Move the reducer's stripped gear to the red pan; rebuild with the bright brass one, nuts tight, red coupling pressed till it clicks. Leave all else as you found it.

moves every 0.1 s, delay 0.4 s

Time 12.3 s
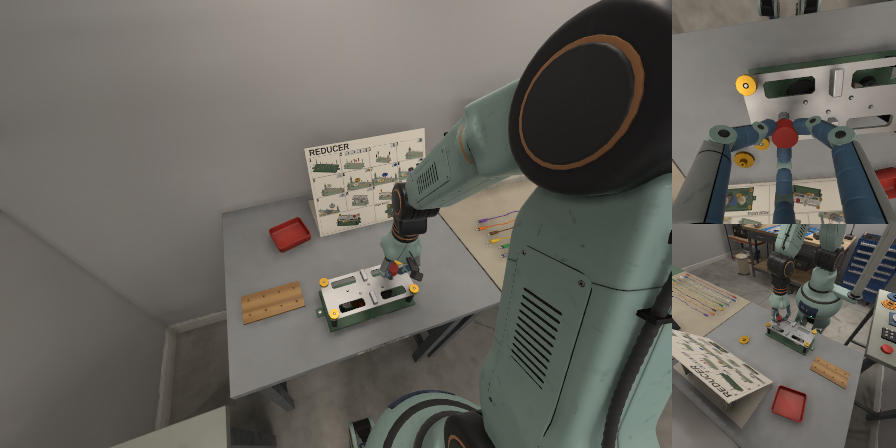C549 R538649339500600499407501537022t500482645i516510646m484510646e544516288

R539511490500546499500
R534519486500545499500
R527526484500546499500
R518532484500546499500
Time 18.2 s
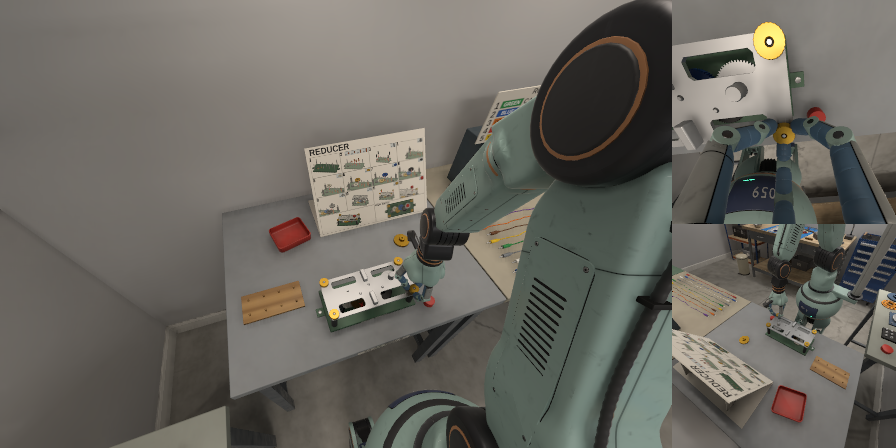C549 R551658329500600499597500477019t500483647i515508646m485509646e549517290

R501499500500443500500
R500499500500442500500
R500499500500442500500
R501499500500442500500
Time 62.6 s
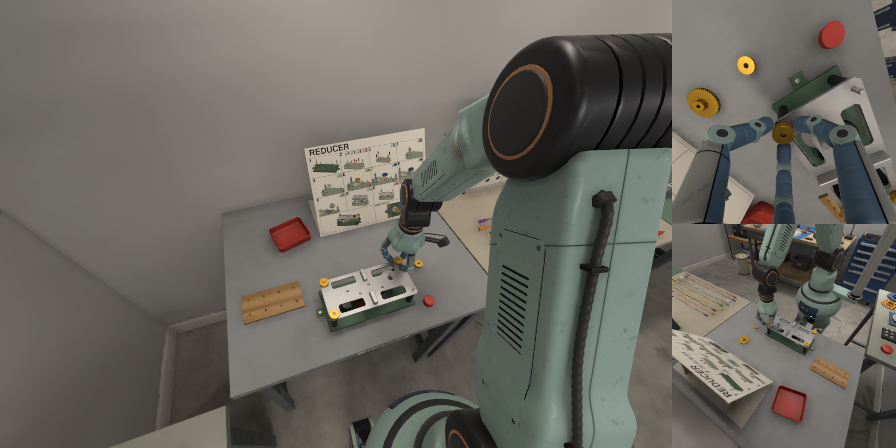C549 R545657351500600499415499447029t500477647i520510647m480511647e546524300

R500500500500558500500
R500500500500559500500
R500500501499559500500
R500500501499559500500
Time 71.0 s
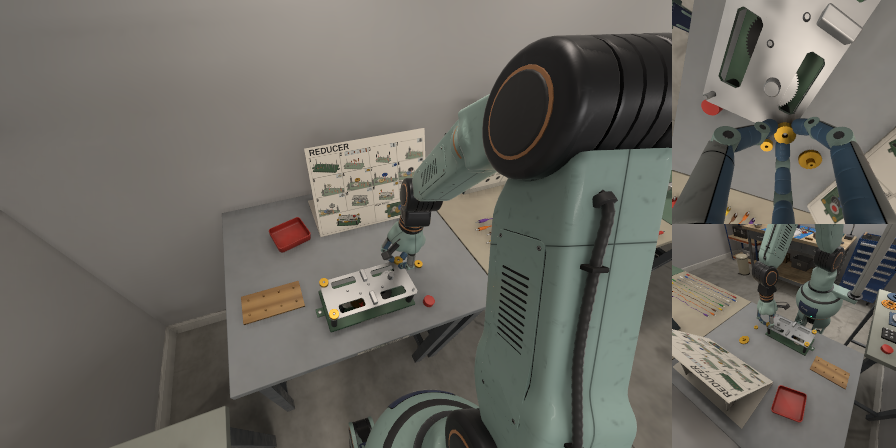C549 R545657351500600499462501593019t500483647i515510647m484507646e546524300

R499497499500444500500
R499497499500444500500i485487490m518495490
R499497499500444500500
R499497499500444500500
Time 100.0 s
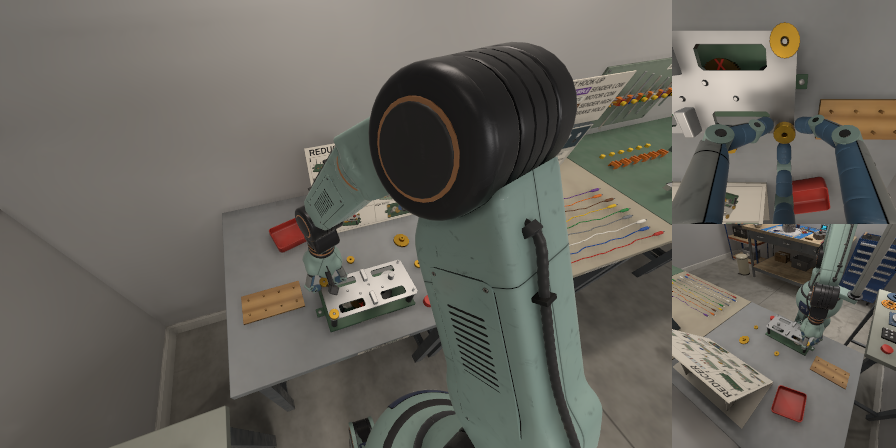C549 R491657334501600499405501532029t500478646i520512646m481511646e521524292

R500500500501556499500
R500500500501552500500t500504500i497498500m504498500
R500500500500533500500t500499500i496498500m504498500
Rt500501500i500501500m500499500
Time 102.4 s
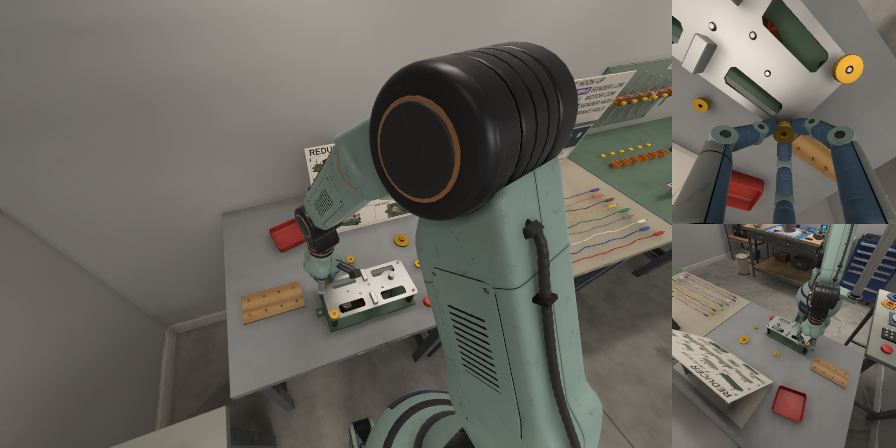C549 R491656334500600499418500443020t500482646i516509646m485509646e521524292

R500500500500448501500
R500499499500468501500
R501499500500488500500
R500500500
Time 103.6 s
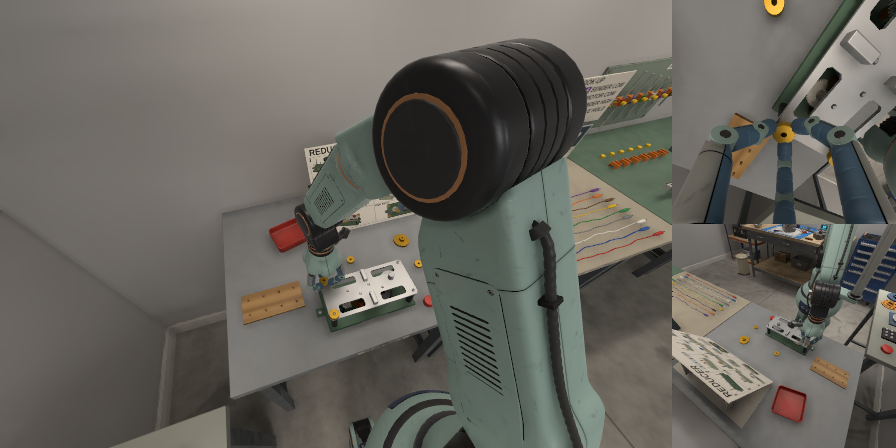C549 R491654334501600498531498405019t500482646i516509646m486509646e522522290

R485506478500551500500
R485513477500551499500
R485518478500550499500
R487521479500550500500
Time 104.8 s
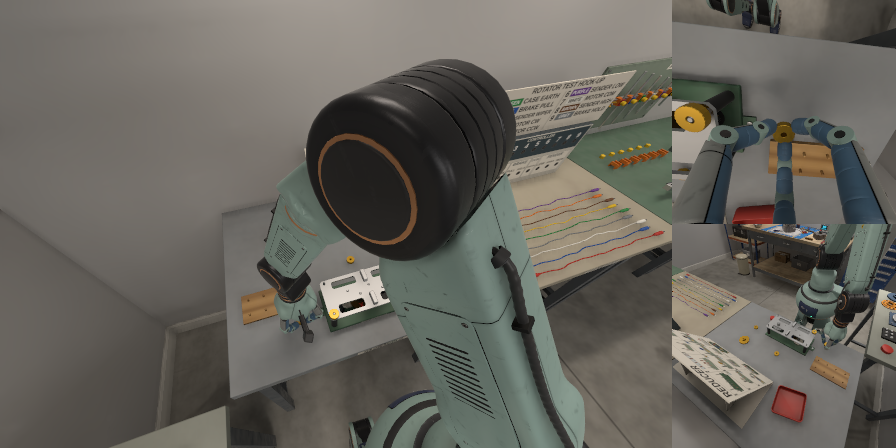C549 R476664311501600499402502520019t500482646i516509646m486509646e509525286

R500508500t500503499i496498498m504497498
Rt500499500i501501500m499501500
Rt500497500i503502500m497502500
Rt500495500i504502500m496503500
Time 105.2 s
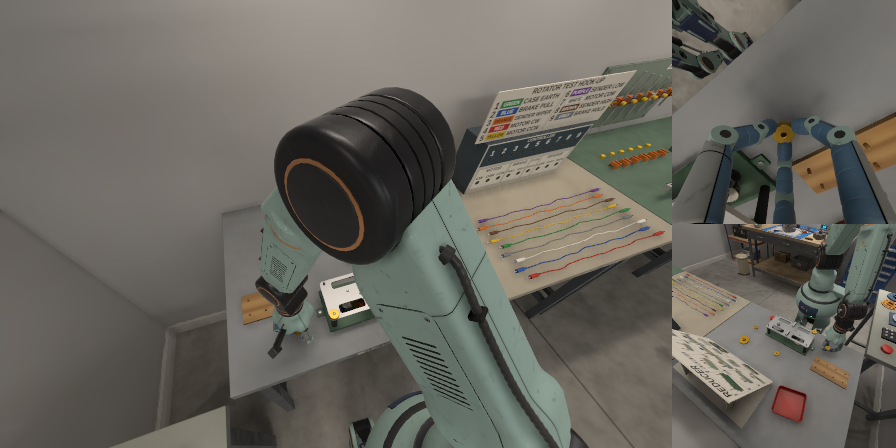C549 R475672308501600498434502575019t500482646i516509646m486509646e503530288

Rt500494500i505503500m493503500
Rt500496500i503502500m495502500
hold
hold
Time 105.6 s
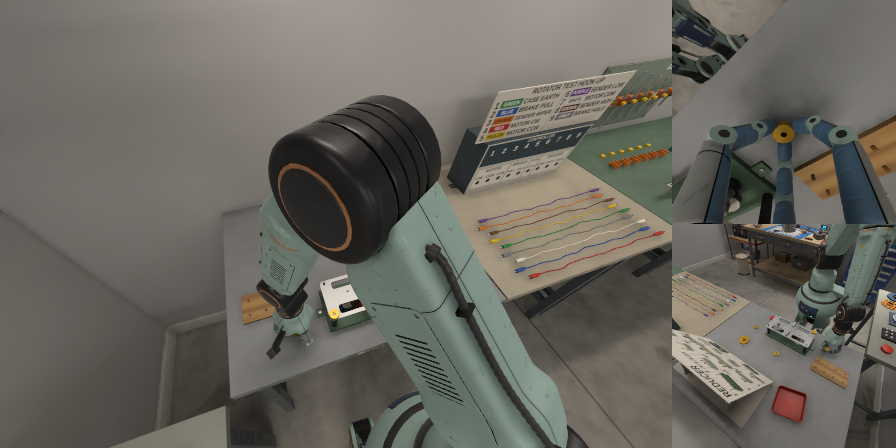C549 R475675308501600498436502577024t500480646i518510646m484510647e502532289

hold
R500492500
R500484500500503500500
R502483500500520500500
R505483501500539500500
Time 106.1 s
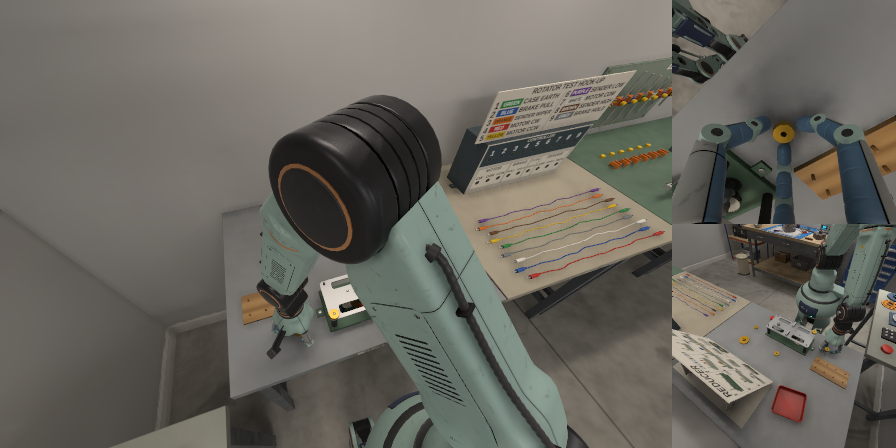C549 R475674308501600498436502577034t500475646i522512646m478513646e502532289

R507481502500547499500
R509479502500549499500
R511478502501548499500
R514478502500548499500
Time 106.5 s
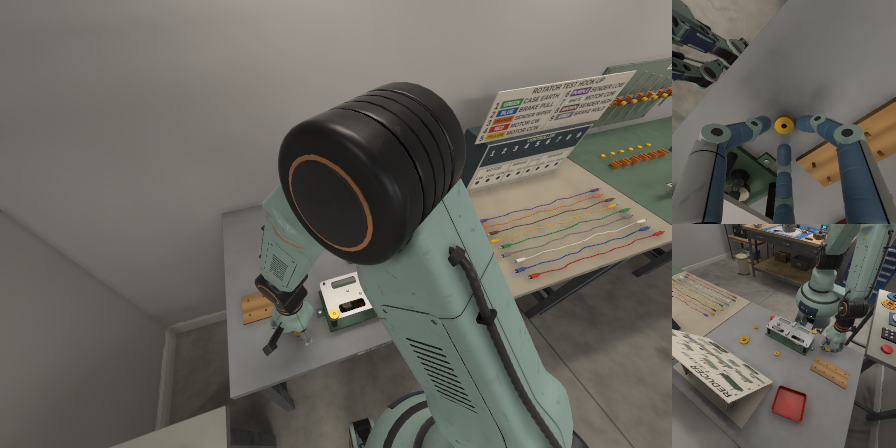C549 R475668308501600498454502589034t500475646i522512646m478513646e507527286

R516480503500549499500
R518482504500548499500
R521485504500549500500
R522489504501549500500
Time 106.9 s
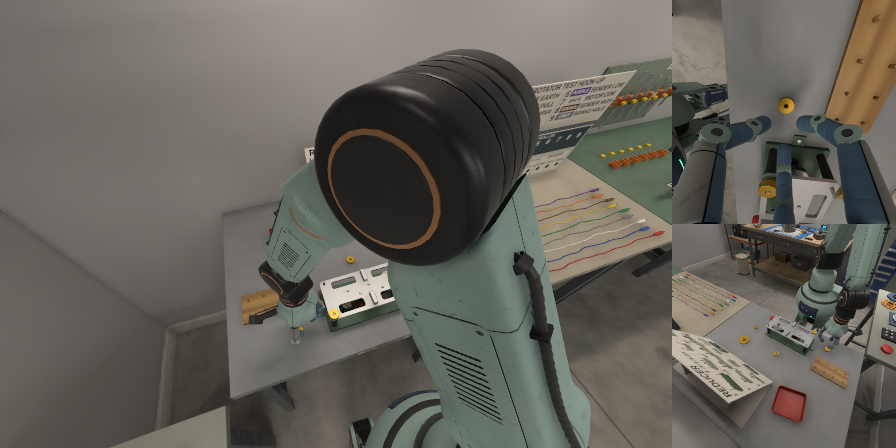C549 R479660309501600499517501599035t500475646i522512646m478513646e513522283

R522494504500548499500
R521498504500548499500
R517502504500549499500
R513505503500547499500
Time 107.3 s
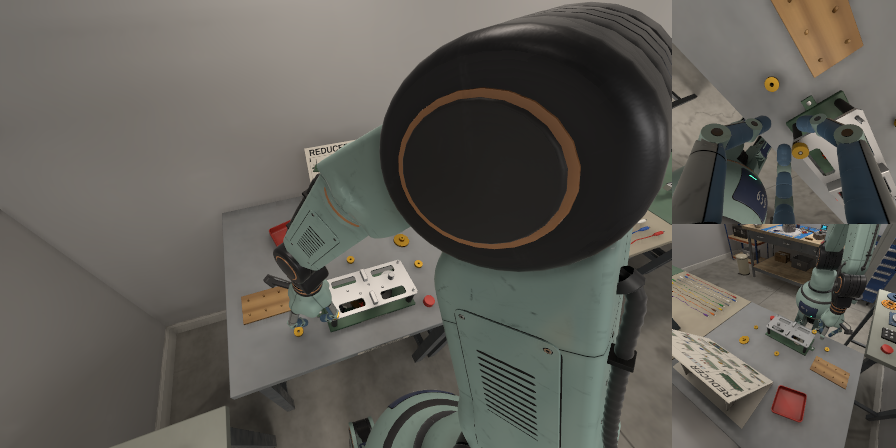C549 R487652310500600498579501561035t500475646i522512646m478513646e522517279

R509508502500541499500
R504511501500532499500t500504500i496498500m504498500
R501513500500517499500
R501513500500505500500t500504500m504498500
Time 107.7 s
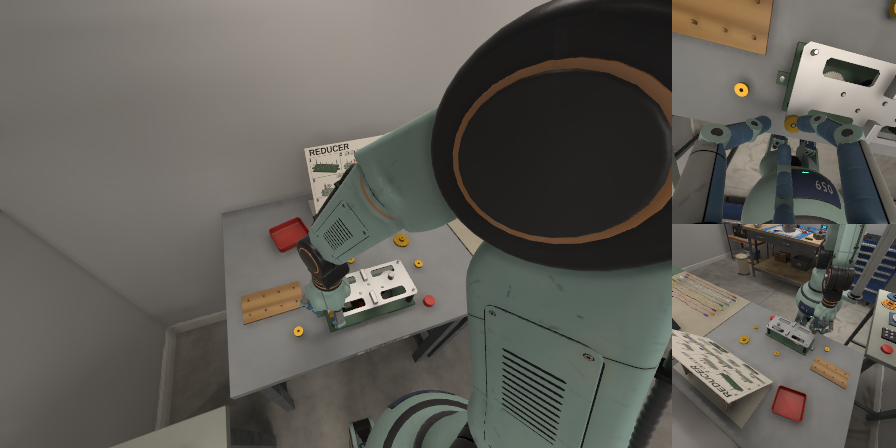C549 R496651312500600498600500492035t500475646i522512646m478513646e527515278

R500508500t500504500i496498500m504497500
Rt500504500i496498500m504497500
Rt500504500i496498500m504497500
Rt500501500i499499500m501499500
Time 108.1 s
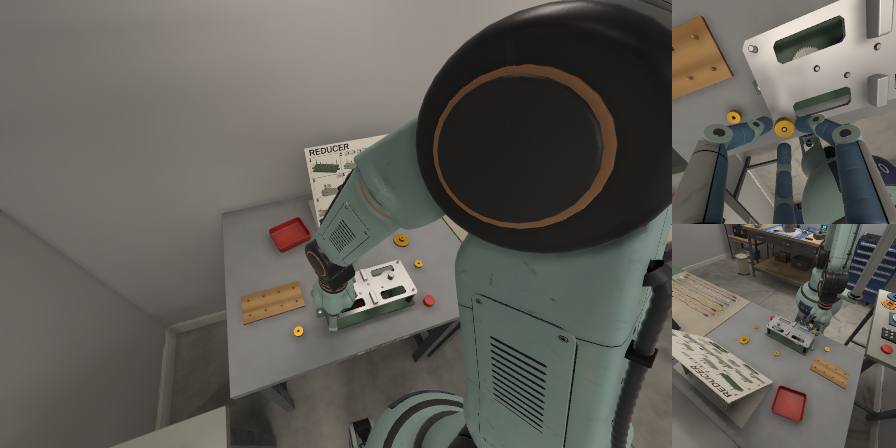C549 R498655312501600498585499447029t500477646i519511646m481512646e525516281

Rt500505498i493496497m507496497
Rt500509496i487492493m513493493
Rt500513494i483490490m516491490
Ri484491491
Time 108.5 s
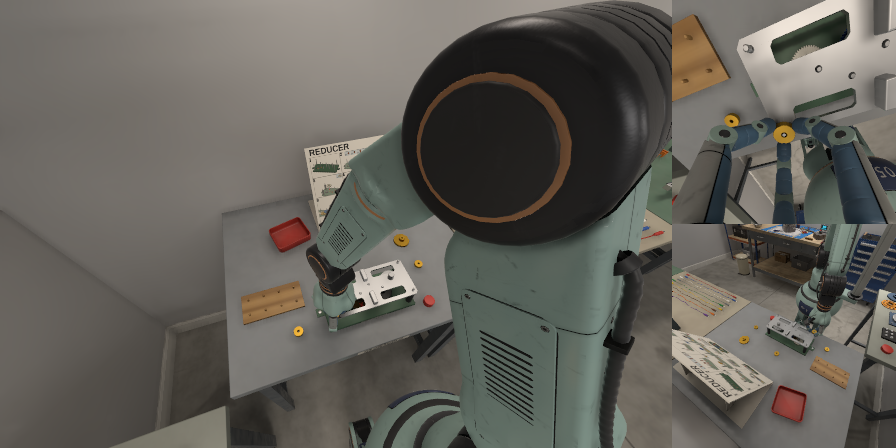C549 R498657312500600498585499447021t500481646i516509647m485509647e524517282

R500500500500496500500t500509495i487493493m512493493
R500499500500476500500t500510495i486493493m513492493
R500499500500454500500i486492492m514492492
R500500500500444501500t500511495
R500499500500442501500t500512494i485490491m517492491
R500499500500442500500t500514493i483489489m519491489
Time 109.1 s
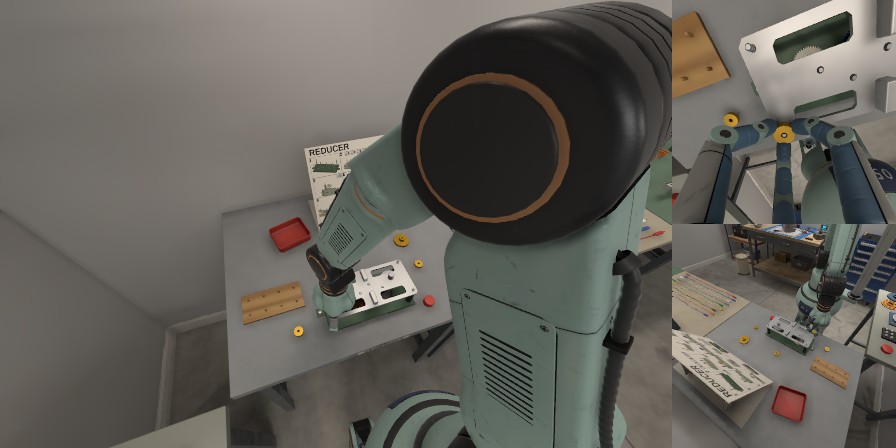C549 R498657312500600498589499454020t500482646i515509646m485508646e524517282

R500499500500442500500t500516492i481488488m521490487
R500499500500441501500
R500499500500442501500
R500499500500442500500
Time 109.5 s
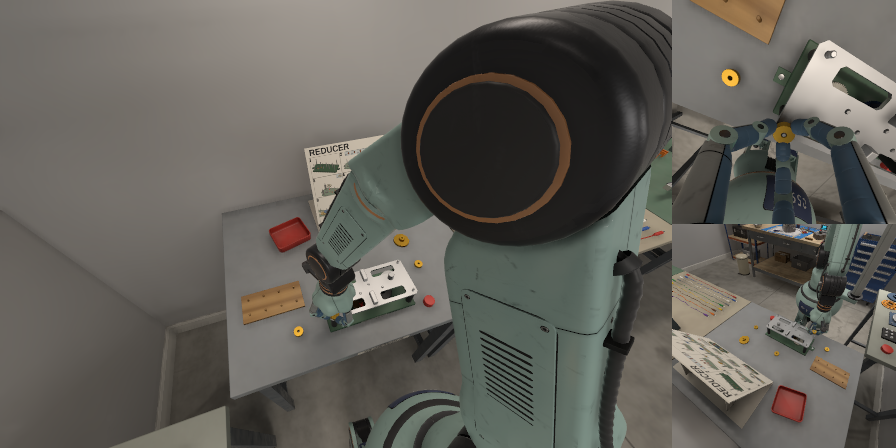C549 R498657312500600499594500535019t500482646i515509646m485508646e524517282

R500499500499443500500
R500499500499442500500
R500499500500442501500
R500499500500442501500
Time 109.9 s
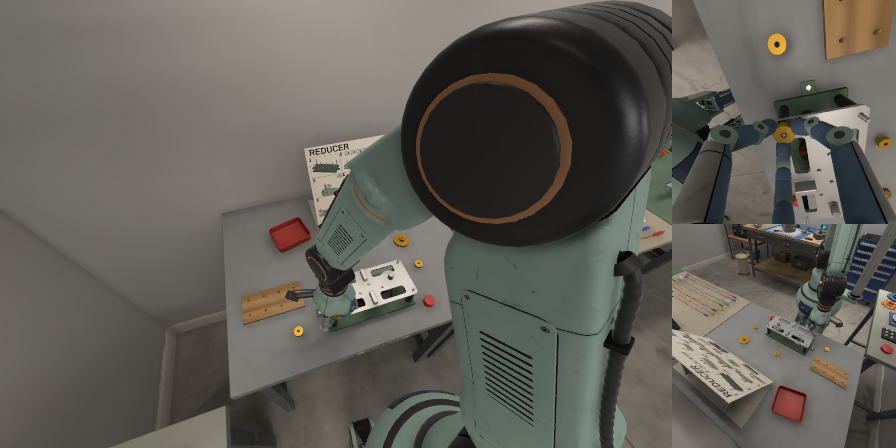C549 R498657312501600499531501595019t500482646i515509646m485508646e524517282

R500499500500442500500
R500499500500442500500
R500499500499441500500
R500499500499441500500
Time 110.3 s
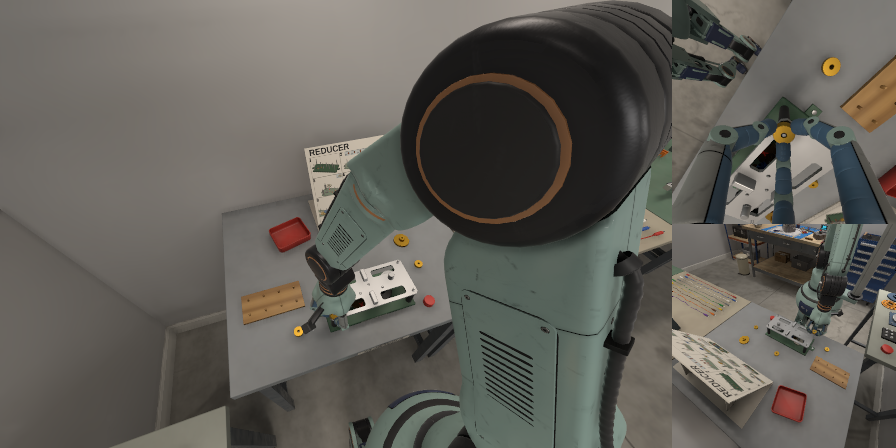C549 R498657312501600499446501584019t500482646i515509646m485508646e524517282

R500499500500442501500
R500499500500442501500
R500499500500442500500
R500499500500442500500
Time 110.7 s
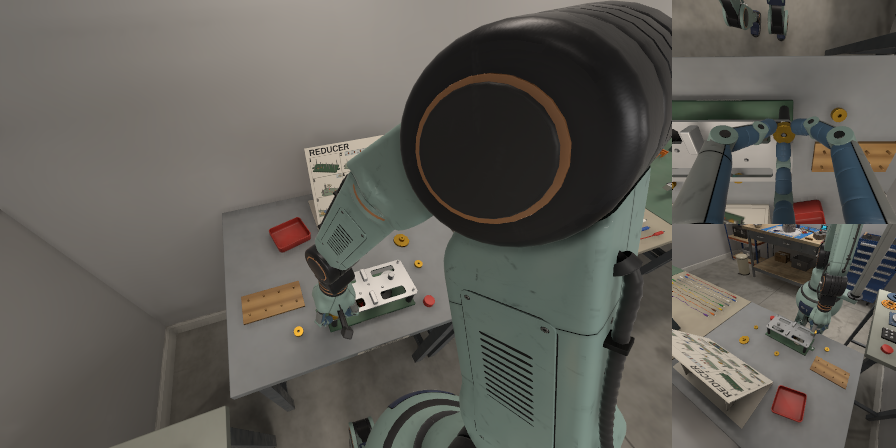C549 R498657312501600499401501511019t500482646i515509646m485508646e524517282

R500499500500442501500i481488488m521491488
R500499500500442501500
R500499499500441500500t500512495i485491492m516493492
R500499499500441500500t500504499i495497498m505497498
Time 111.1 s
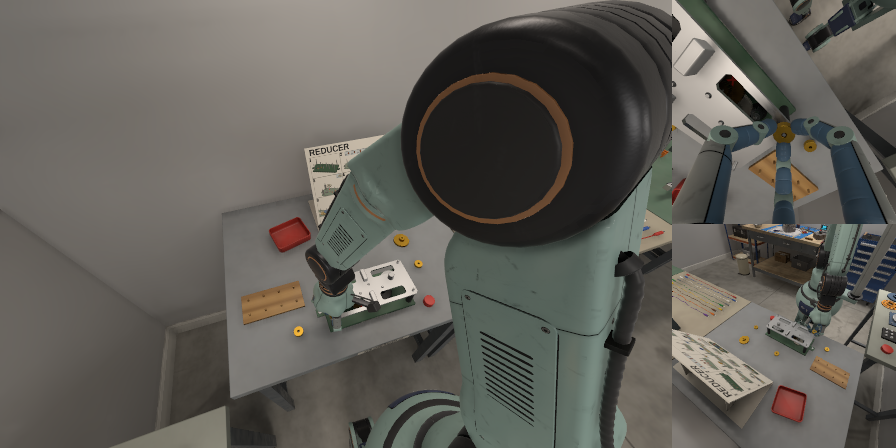C549 R498657312501600499429500430019t500482646i515509646m485508646e524517282

R500499500500450500500t500499500i500501500m499500500
R501499500500492500500t500497500i502502500m497501500
R500500500500535500500
R500500500500554500500
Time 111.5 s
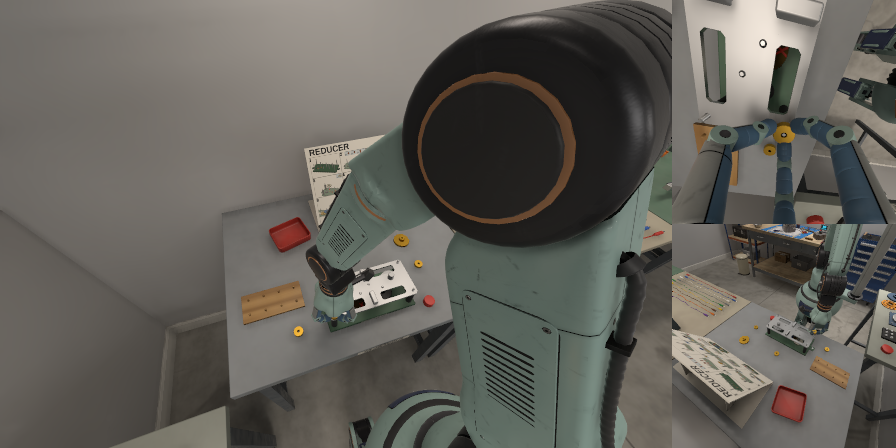C549 R498657312500600499510499401019t500482646i516508646m485509646e524517282

R500500500500559500500
R500500500500559499500
R500500500500559499500i501501500m499501500
R500500500500559500500t500499500i502501500m498501500
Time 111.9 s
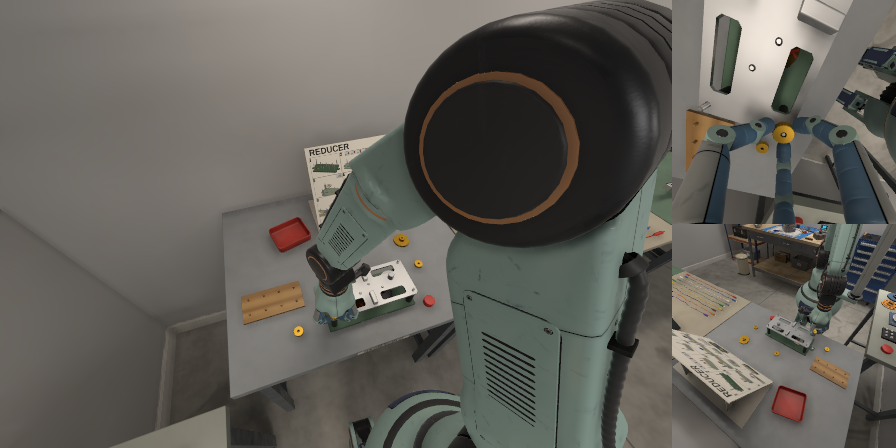C549 R498657312500600499503499400025t500479646i518510646m482510646e525517282

R500500500500559500500m498501500
R500500500500558499500t500499500i501501500
R500500500500559499500t500499500
R500500500500558500500
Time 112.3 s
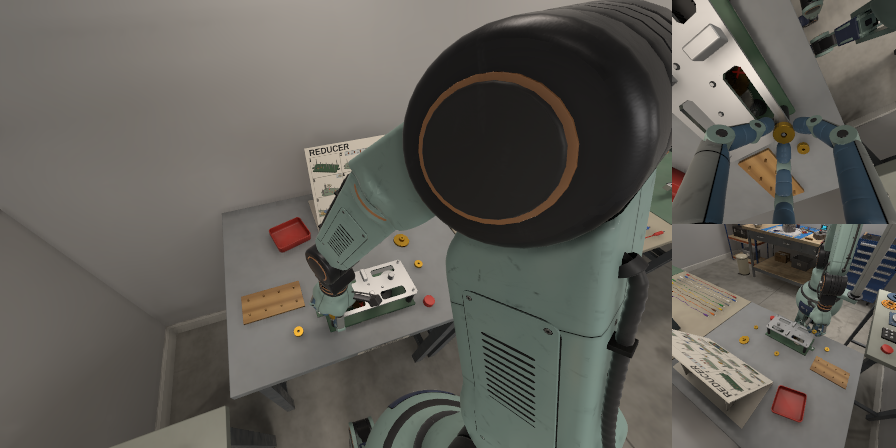C549 R498657312501600499423500436026t500479646i518510646m482510646e525517282

R500500500500559500500m500501500
R500500500500558500500i501500500
R500500500500558499500
R500500500500559499500
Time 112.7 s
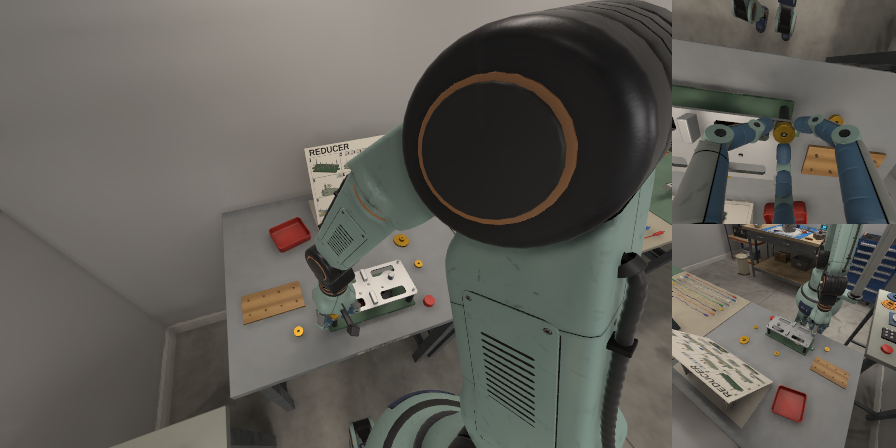C549 R498657312501600499402501519029t500477646i520511646m480511646e525517282

R500500500500558500500
R500500500500558500500
R500500500500559499500
R500500500500559499500
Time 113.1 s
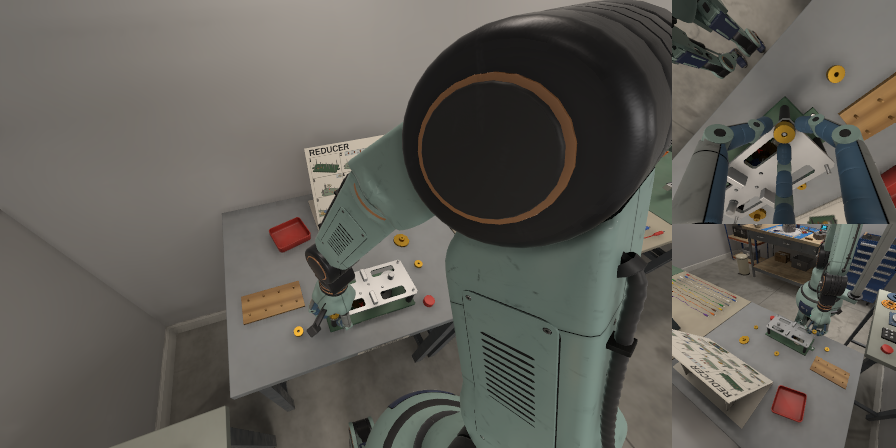C549 R498657312501600499453502588030t500477646i520511646m480512646e524517282

R500500500501558500500
R500500500501559500500
R500500500500559499500
R500500500500559499500
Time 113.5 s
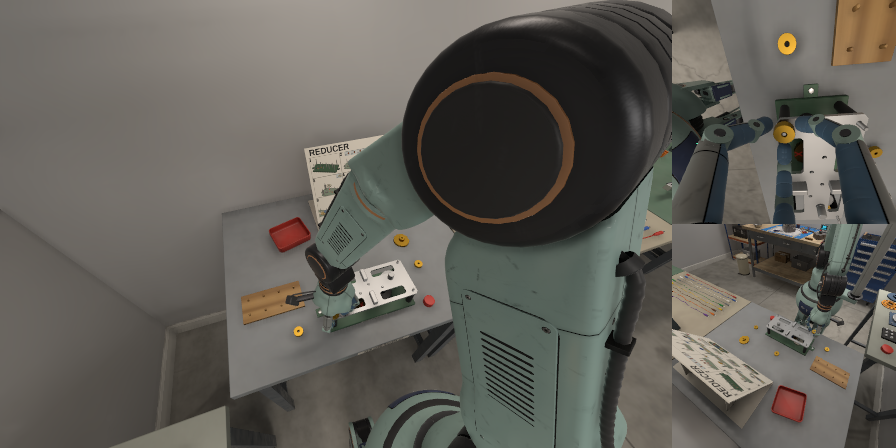C549 R498657312501600498540501592030t500477646i520511646m480512646e524517282

R500500500500558500500t500504500i496498500m503498500
R500500500500559500500
R500500500500555499500t500504500i496498500m503498500
R500500500500534499500t500499500i496498500m504498500
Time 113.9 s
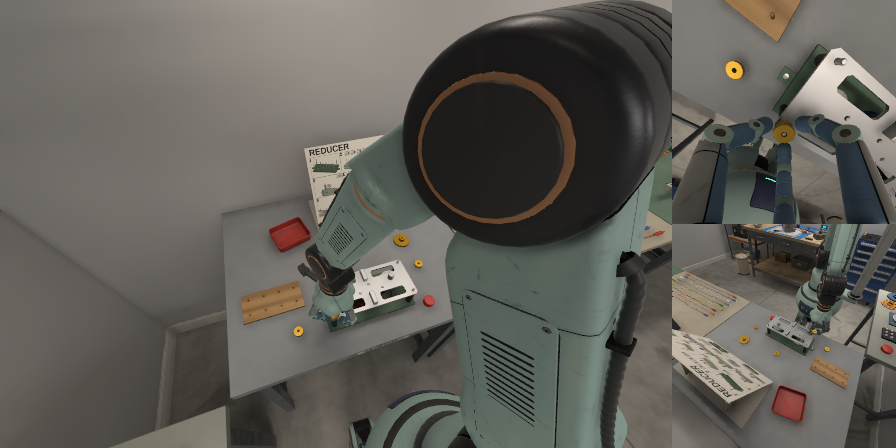C549 R498657312501600498596500527030t500477646i520511646m480512646e524517282

Ri500501500m504498500
Rt500500501i499500500m500499500
Rt500507498i491496496m507495496
R500500500t500514494i483491491m515491491
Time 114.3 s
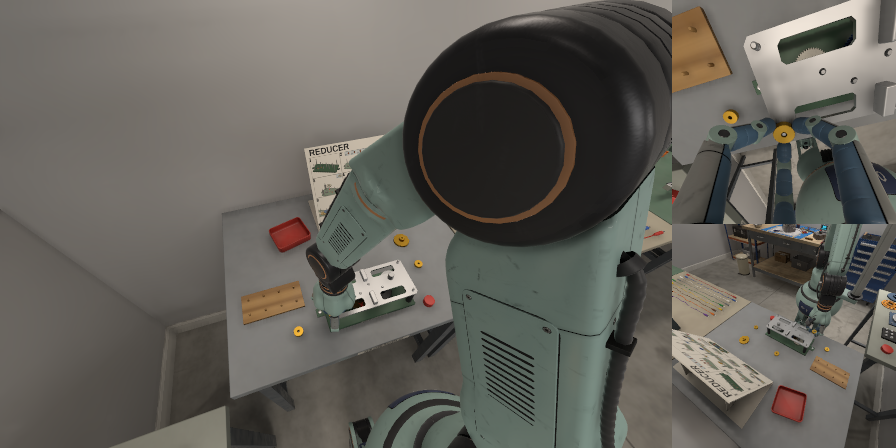C549 R498657312500600498585499448024t500480646i518509647m483510646e525517282

R500500500500491500500i483491491m515491491
R500500500500468500500t500509496i487493493m512493494
R500499499500449501500i488493494
R500499499500443501500
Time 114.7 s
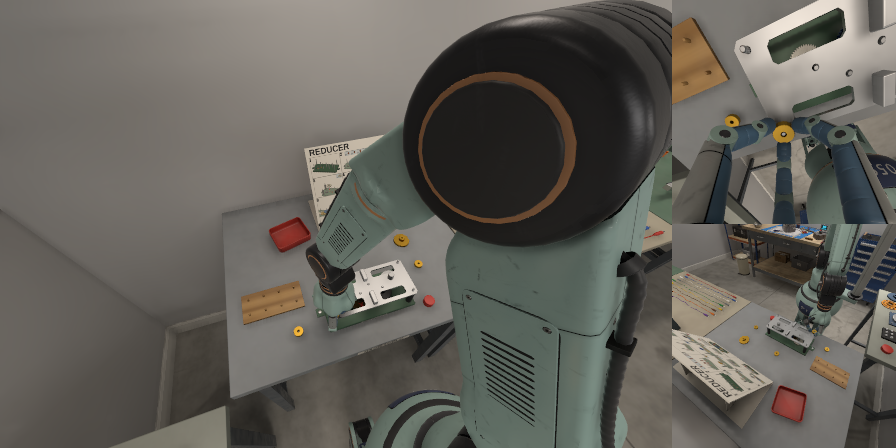C549 R498657312500600498583499444021t500481646i517509647m485509646e525517282

R500500500500442501500t500510495i486492492m514493492
R500500499500441500500t500511495i485491492m515492492
R500499499500442500500t500512494i484491491m516492491
R500499499499442501500
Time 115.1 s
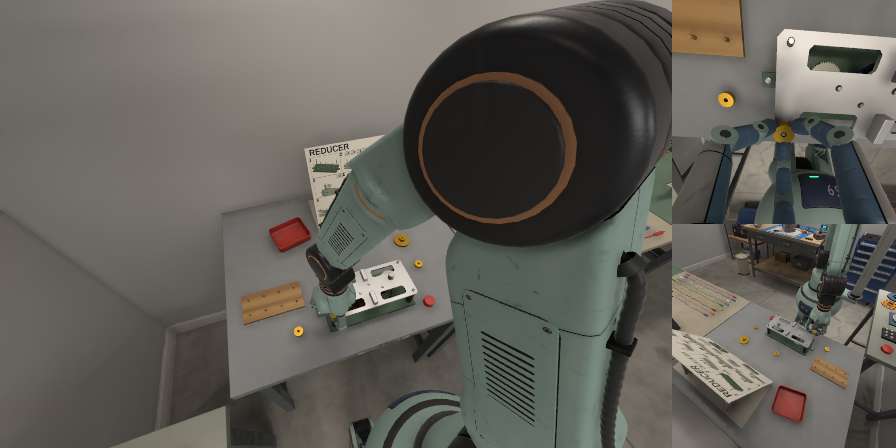C549 R498657312500600499600500496020t500482646i516509646m485508646e525517282

R500499499499441501500t500511495
R500499500500441500500
R501499500500441500500
R501499499500442501500
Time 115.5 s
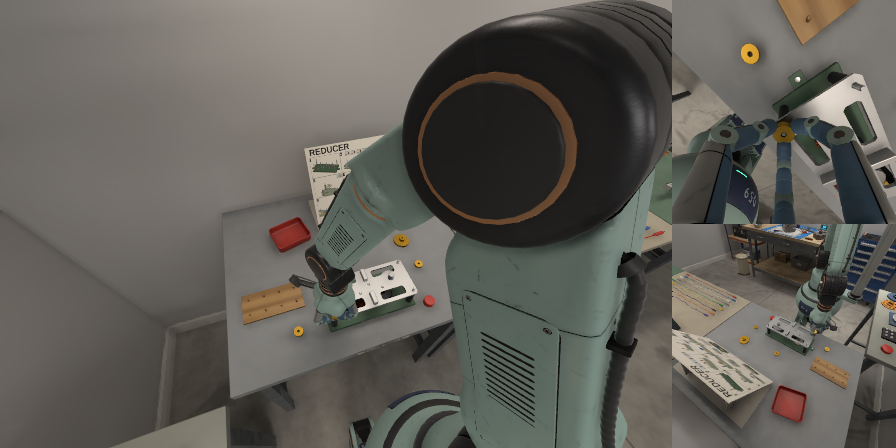C549 R498657312501600499566500575019t500482646i516509646m485509646e525517282

R501500499499441501500
R500499500499442500500
R500499500500441500500
R501500500500441501500
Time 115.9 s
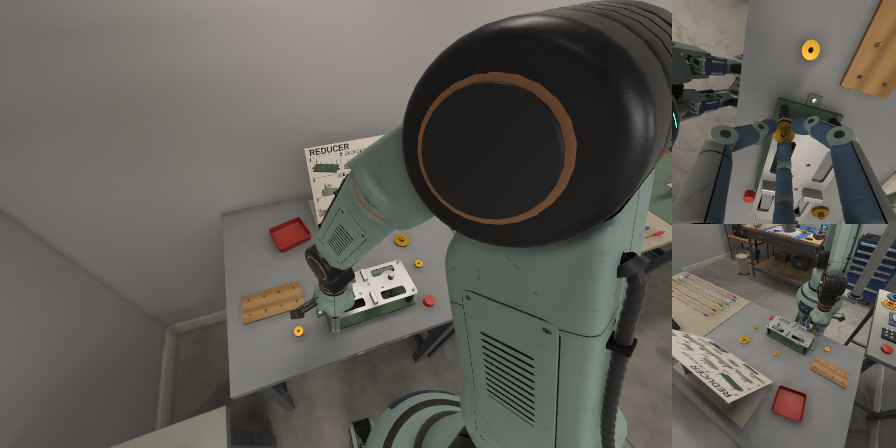C549 R498657312501600499483501598019t500482646i516509646m485509646e525517282

R501499500500441501500
R500499500500441500500
R500500500500442500500
R500499500500442500500
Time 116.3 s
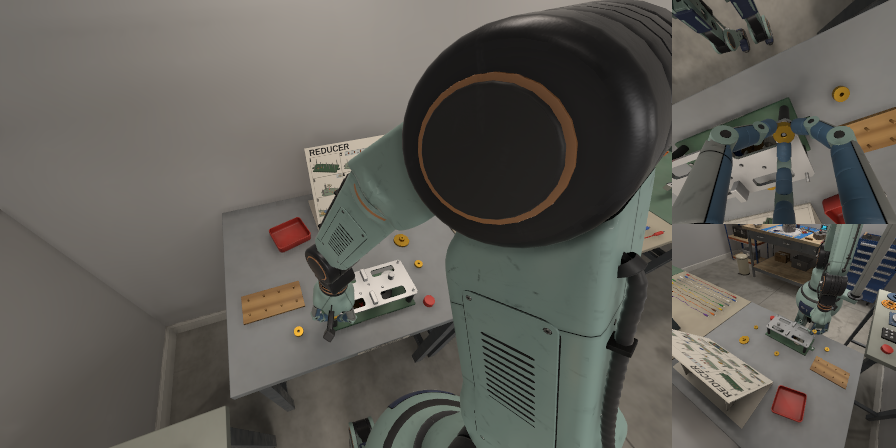C549 R498657312501600499412501548019t500482646i516509646m485509646e525517282

R500499500500442500500
R500500500500441501500
R500499500500441501500
R500499500500441500500
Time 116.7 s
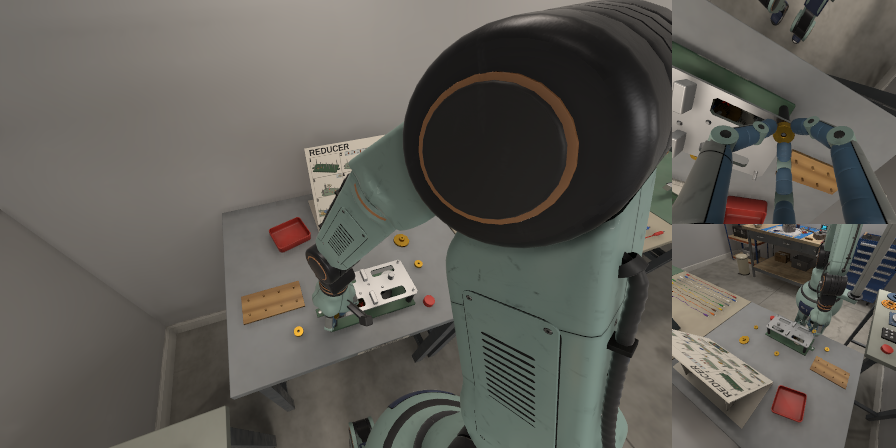C549 R498657312500600499407500463019t500482646i516509646m485509646e525517282

R500500500500441500500t500507497i490495495m509495495
R500499500500442500500t500501499i498499499m502499499
R500499500500460500500t500498500i501501500m499501500
R500500500500505500500t500497500i503501500m497502500
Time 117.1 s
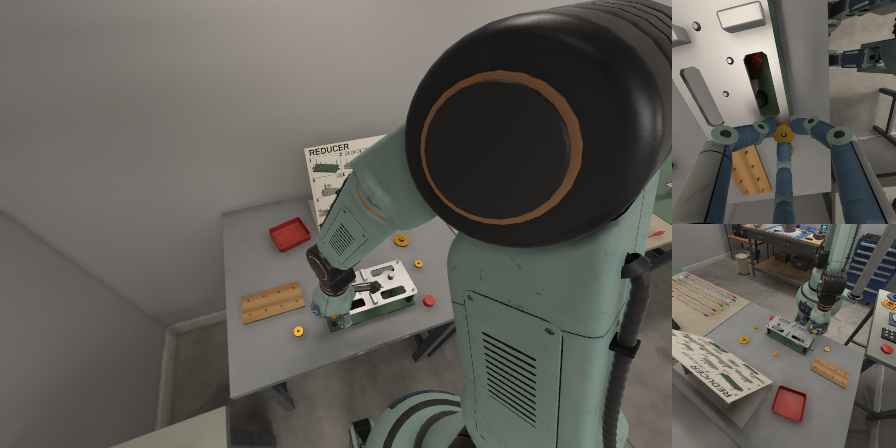C549 R498657312500600499483499402019t500482646i516508646m485509646e525517282

R500500500500543500500m498502500
R500500500500557500500
R500500500500558500500
R500500500500558499500t500499500i502501500m499500500
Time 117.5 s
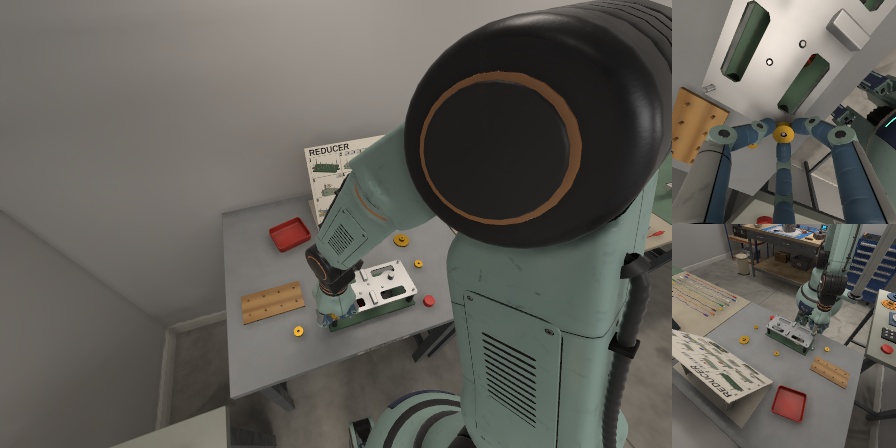C549 R498657312501600499535499406023t500480646i517510646m483509646e525517282

R500500500500559499500m499501500
R500500500500558500500t500498500i501501500
R500500500500559500500m499501500
R500500500500558499500
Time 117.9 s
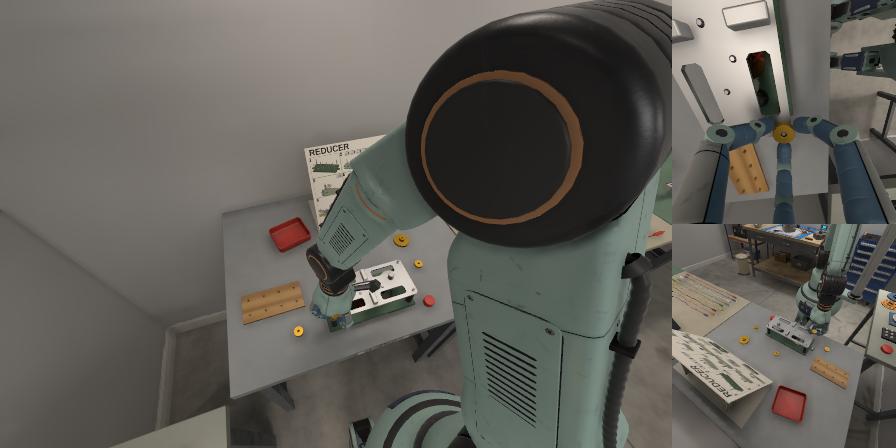C549 R498657312500600499453499412027t500479646i519510646m482511646e525517282

R500500500500559499500
R500500500500559500500
R500500500500558500500
R500500500500559499500
